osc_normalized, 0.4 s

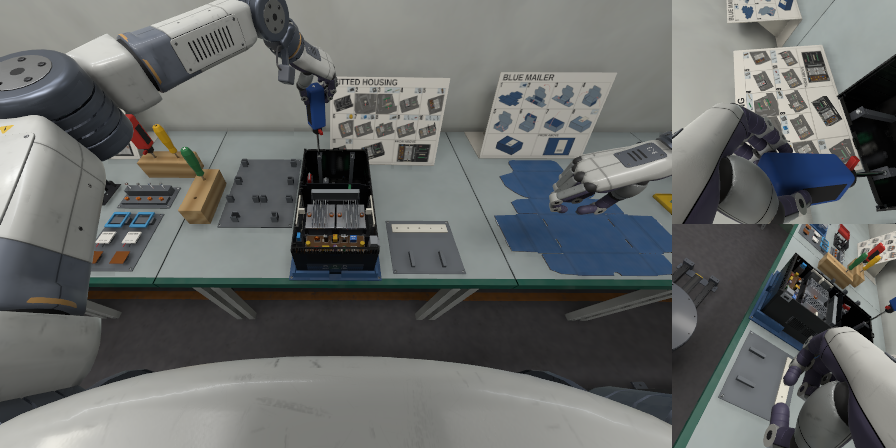R 388 -430 277, 1 0 -100, 8 100 0, 9, tips 17 30 107, 18 64 108, 6 44 74, -10 40 66, -21 39 60. L 735 52 319, 40 14 -90, -29 96 2, 35, tips 19 -22 124, 20 -73 126, 3 -70 125, -12 -68 121, -28 -67 109. Base. Head 0 54. Camera 121 0 611, 58 0 -81, 0 -100 0

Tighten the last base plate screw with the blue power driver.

[0.000, 0.000, 0.000, 0.000, 0.000, 0.000, 0.81, 0.000, 0.000, 0.000, 0.000, 0.000, 0.000, 0.000, 0.000, 0.000, 0.000, 0.000, 0.000, 0.000, 0.000, 0.000, 0.009, -0.005, 0.017, 0.002, -0.001, 0.185, 0.57, 0.000, 0.000, 0.000, -0.001, -0.006, 0.005, 0.009, 0.005, -0.006, 0.000, 0.000, 0.000, 0.000, 0.000, 0.000, 0.000, 0.000, 0.000, 0.000, 0.000]
